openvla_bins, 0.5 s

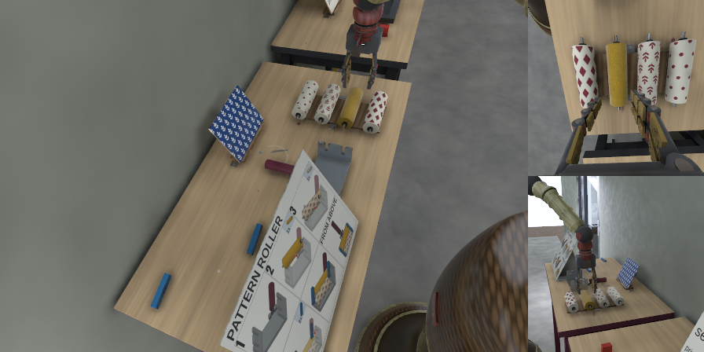R 303 -306 1059, 12 57 81, -92 -25 31, 61. Base. Camera 839, -13 -57 -81

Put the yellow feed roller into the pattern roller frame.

123 154 145 128 128 128 117 128 128 128
